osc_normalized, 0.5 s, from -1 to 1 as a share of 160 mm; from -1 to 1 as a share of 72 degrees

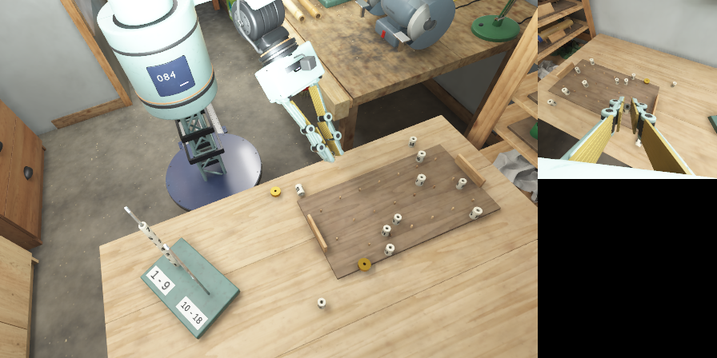R 646 300 183, 63 20 -75, 29 -96 -2, 15. Camera 1100 46 805, -57 12 -81, 36 93 -12

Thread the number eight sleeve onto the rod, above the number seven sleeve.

[0.167, -0.659, 0.325, 0.000, 0.000, -0.266, 1.00]
